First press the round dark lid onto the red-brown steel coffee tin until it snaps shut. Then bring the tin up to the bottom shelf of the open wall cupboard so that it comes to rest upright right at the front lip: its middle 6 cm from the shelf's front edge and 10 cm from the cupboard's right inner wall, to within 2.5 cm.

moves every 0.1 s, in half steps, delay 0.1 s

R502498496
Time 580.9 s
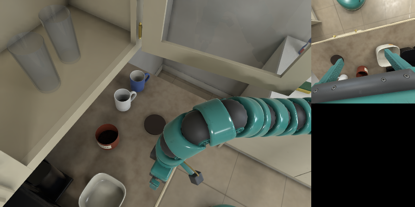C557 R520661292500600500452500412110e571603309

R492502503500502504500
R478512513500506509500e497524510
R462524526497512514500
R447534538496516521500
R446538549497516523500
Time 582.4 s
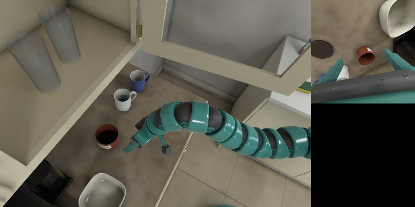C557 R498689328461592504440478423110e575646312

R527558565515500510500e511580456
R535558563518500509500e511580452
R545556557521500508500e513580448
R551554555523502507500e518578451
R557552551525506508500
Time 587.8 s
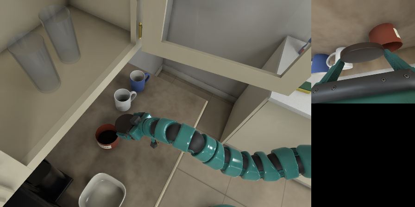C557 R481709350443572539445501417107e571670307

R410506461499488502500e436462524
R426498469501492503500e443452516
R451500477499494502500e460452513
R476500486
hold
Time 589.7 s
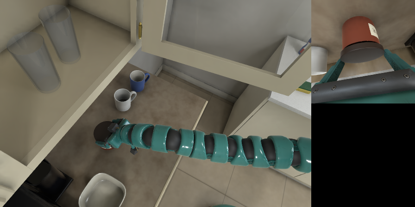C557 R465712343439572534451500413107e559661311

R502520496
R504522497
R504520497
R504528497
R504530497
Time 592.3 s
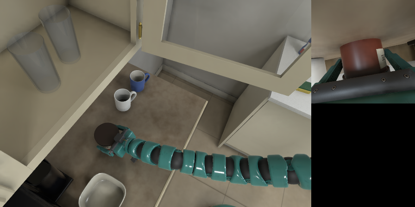C557 R464725344423547544451500413110e567687302

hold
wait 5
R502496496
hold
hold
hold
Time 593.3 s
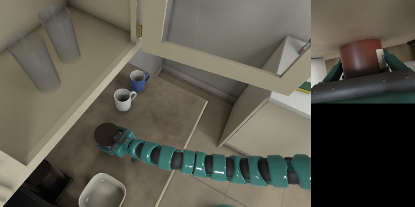C557 R464725344423547544451500413098e567687302

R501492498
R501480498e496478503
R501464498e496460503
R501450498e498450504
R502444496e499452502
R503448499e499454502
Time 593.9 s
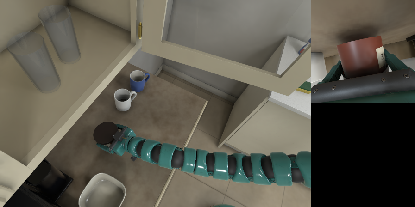C557 R464717344423547544451500413100e567678302

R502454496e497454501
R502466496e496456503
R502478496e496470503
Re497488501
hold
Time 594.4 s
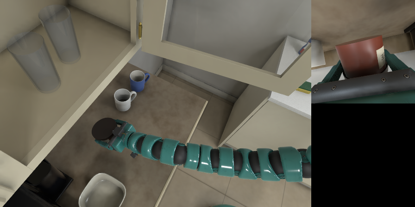C557 R464708344423547544451500413100e567670302

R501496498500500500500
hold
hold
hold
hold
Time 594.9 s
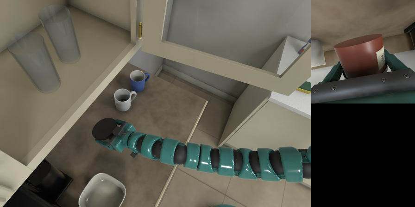C557 R464708344423547544451500413098e567669302

R512478499504506502500
R525456499506512505500
R540432500510518507500
R548412502512522511500
R555406501512526511500
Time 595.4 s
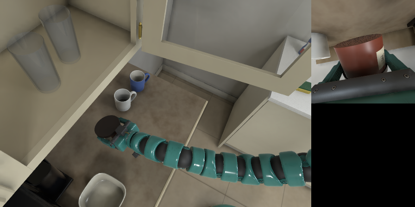C557 R470698345426542553443502418098e572674295

R557404502514528512500
R556400504514528512500
R556402504514528512500
R557400502515530510500
R557398502515530510500
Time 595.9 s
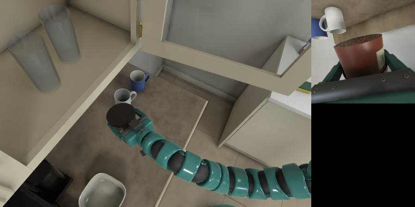C557 R485673346438528573425504434098e576673284

R555398501512526511500
R551396501512524511500
R544390502511522510500
R537392503510520507500
R528390503508518506500
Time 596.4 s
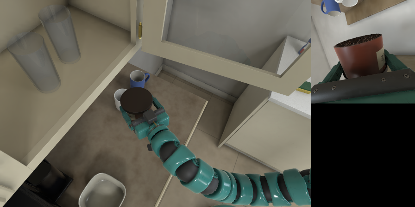C557 R498646347453515587412502452098e573665279

R523392503508516506500
R517388502506512505500
R513388502505510503500
R510390503505508503500
R505390503504506505500
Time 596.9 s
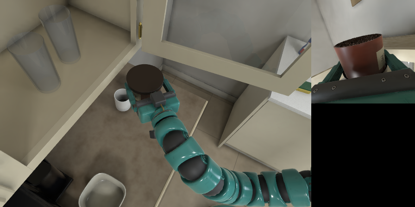C557 R502618349464509593407501464098e564648278

R505398503503504504500
R505402503504504502500
R504426502504504502500
R503446499
R504472497502502501500
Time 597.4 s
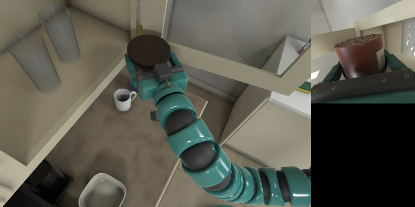C557 R503594350468505594405500468098e558632278

hold
hold
hold
hold
hold
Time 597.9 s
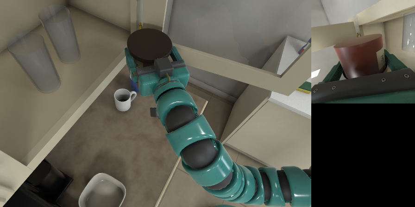C557 R503592350468505595405500468098e558631278

R486500506500494500500
R469504518500488500500
R452508529500482500500
R440508539502478501500
R433510544502476501500
